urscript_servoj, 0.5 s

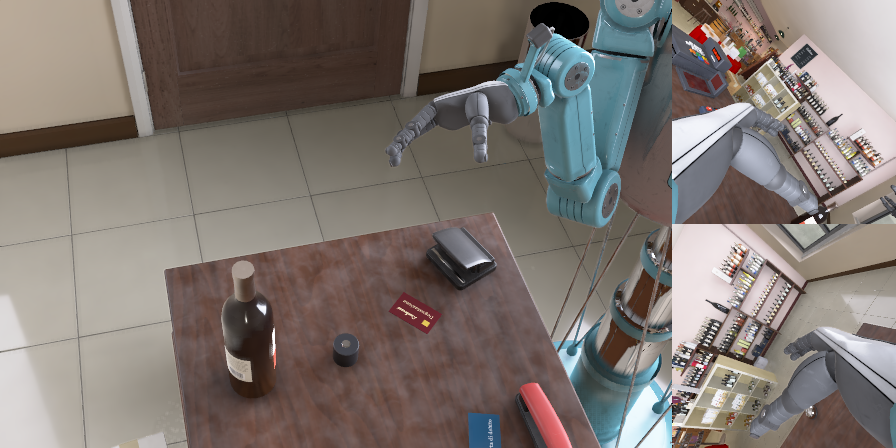R joints 33 -5 22 144 -25 -91 95, 435 -426 1487, 100 -6 -1, -6 -93 -37, 96, tips 15 -12 123, 21 106 124, 4 106 125. L joints 15 24 -5 113 84 -47 52, 471 115 1384, 2 -100 6, -100 -1 6, 96, tips 15 12 123, 21 -106 124, 4 -106 125. Torso joints 591. Camera 1190 -305 2272, -60 -20 -78, -35 94 3
servoj([0.5798, -0.0955, 0.3859, 2.5069, -0.4280, -1.5863, 1.6624]) # right
rq_move(0) # right
set_thumb([0.015, -0.012, 0.123]) # right
set_index([0.021, 0.106, 0.124]) # right
set_middle([0.004, 0.106, 0.125]) # right
servoj([0.2682, 0.4161, -0.0830, 1.9671, 1.4580, -0.8246, 0.9100]) # left
rq_move(0) # left
set_thumb([0.015, 0.012, 0.123]) # left
set_index([0.021, -0.106, 0.124]) # left
set_middle([0.004, -0.106, 0.125]) # left
set_torso([0.591])

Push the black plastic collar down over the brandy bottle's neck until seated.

servoj([0.6931, -0.2590, 0.4797, 2.5113, -0.4819, -1.5276, 1.4693]) # right
servoj([0.2849, 0.4658, -0.1146, 1.9887, 1.4625, -0.7835, 0.9545]) # left
set_torso([0.559])
